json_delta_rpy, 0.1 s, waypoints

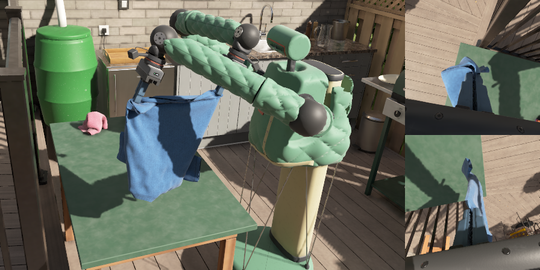R 575 289 1355, 43 0 -90, 0 100 -1, 3. L 871 290 1355, 42 0 -91, 0 -100 0, 3. Base. Camera 1232 1521 1856, -40 -81 -44, -91 41 7

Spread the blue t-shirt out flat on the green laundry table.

{"right": {"position": {"x": 0.0, "y": 1.1, "z": 0.3}, "rotation": {"roll": 0.3, "pitch": 0.6, "yaw": -0.4}, "grip": 0.06}, "left": {"position": {"x": 0.0, "y": 0.3, "z": 0.1}, "rotation": {"roll": 0.0, "pitch": -0.1, "yaw": -0.1}, "grip": 0.01}}
